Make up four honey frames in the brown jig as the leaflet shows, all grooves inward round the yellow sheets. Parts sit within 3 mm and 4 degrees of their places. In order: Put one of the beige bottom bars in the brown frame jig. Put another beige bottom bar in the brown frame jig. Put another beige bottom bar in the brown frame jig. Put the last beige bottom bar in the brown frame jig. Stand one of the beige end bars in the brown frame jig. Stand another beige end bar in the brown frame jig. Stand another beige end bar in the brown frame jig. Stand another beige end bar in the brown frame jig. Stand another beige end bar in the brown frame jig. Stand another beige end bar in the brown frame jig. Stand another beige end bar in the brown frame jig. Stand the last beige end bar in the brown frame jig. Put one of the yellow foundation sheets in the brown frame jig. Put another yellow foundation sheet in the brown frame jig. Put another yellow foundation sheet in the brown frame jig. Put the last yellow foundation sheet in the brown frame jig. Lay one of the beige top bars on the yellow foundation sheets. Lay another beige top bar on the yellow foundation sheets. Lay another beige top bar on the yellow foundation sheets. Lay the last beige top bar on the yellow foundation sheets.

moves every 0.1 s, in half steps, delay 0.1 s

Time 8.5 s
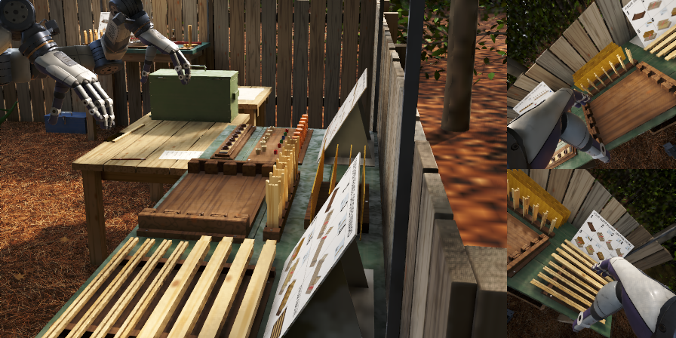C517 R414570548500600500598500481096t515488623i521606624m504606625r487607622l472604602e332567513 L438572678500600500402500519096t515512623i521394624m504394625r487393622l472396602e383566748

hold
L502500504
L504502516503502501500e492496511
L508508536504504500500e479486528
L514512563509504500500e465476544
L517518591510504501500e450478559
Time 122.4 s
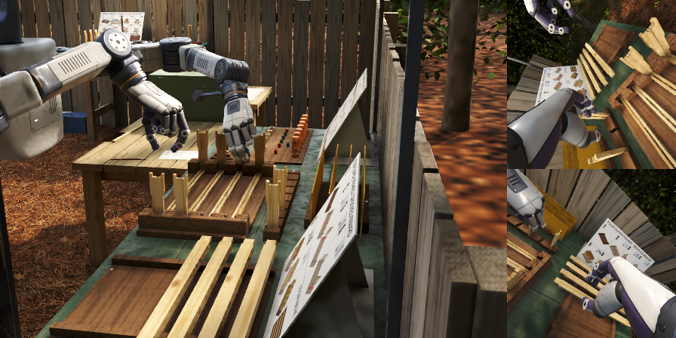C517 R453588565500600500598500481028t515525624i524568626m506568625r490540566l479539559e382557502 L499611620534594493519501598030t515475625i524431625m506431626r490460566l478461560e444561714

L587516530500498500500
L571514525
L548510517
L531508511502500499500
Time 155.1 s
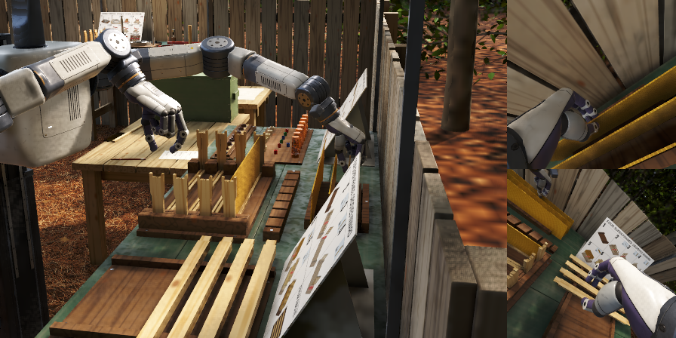C517 R452588564500600500598500481029t515524625i524569626m506568625r490540566l479539559e384555499 L563626640500600500402500518000t515461624i524448625m506447624r490459565l479461558e475559695

Li497511496m500508496r500500497l501500497
Lr500500497
Li497511495l501501498
Ll501501499
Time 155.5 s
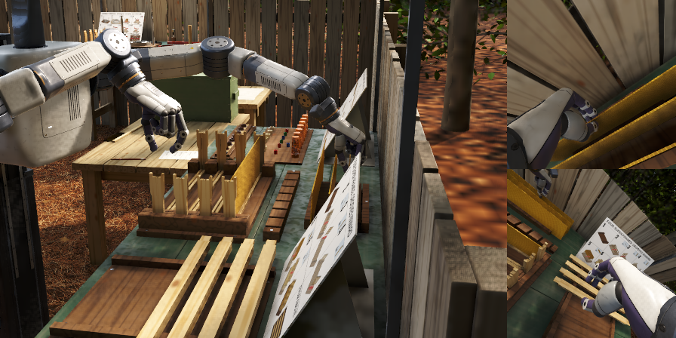C517 R452588564500600500598500481029t515524625i524569626m506568625r490540566l479539559e384555499 L563626640500600500402500518000t515460624i523448625m507448624r491460561l479461555e475559695

hold
hold
Lt502482493
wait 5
R497500490500502500500 L500488500
R491500480500506500500 L500474500
R488500470500508500500 L500452500
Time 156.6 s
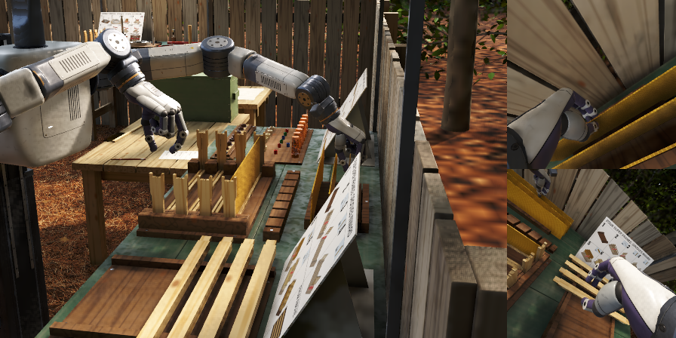C517 R452588562500600500598500479029t515524625i524569626m506568625r490540566l479539559e383556498 L563623640500600500402500518000t515460624i524448625m507448624r491460561l480462555e475558695

R486500466500508500500 L497432499e496466505
R488502465500508500500 L496412500e494456506
R488502465500510500500 L494398501e491450505
R488502465500510500500 L492392502
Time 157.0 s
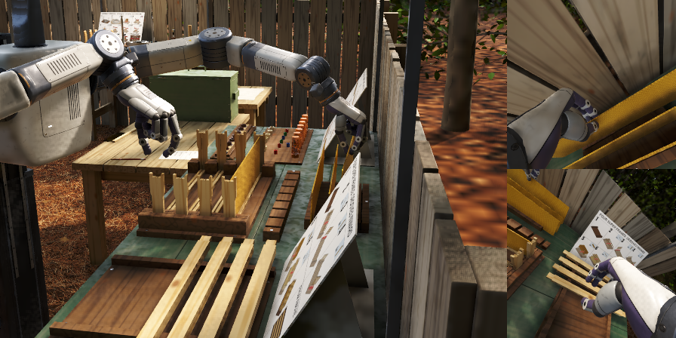C517 R449588555500600500596500473029t515524625i524569626m506568625r490540566l479539559e377556496 L563607641500600500402500518000t515460624i523449625m507448624r491460561l480462555e474551697

R488500465500508500500 L488392499
R486500466500508500500 L470402496500502500500
R486500466500510500500 L447418490502504499500
R485500465500510500500 L421444484502506499500
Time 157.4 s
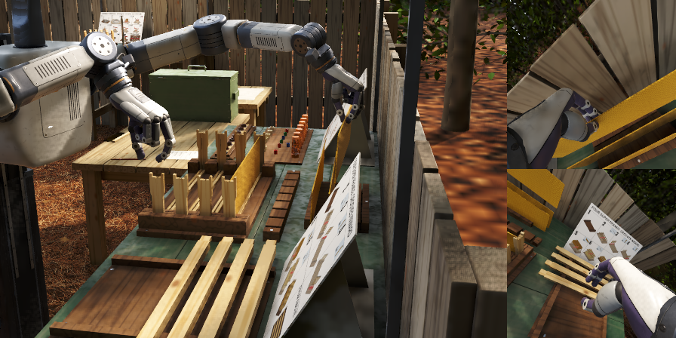C517 R447589548500600500594500467029t515524625i524569626m506568625r490540566l479539559e370557494 L557587640501600500402500520000t515460624i523449625m507448624r491460561l480462555e470542700

R488500465500508500500 L403470480499506498500e472468554
R488500470500508500500 L395490478499508498500e472476554
R491500475499506498500 L392498477497508499500e474482548
R494500485499504498500 L393502474497508499500e477488542
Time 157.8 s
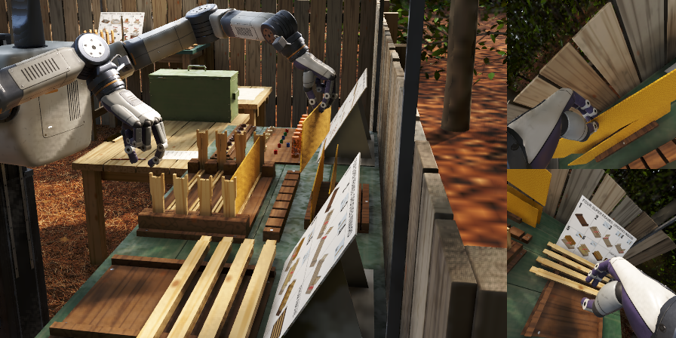C517 R444589542500600500592500462029t515524625i524569626m506568625r490540566l479539559e365558492 L536583635503600499403503525000t515460624i523449625m507448624r491460561l480462555e465537711

R499500494 L394504476499508498500e480490534
L394504476500508500500e483490527
L394504476500508500500e485492522
L393502474498508501500e486490517
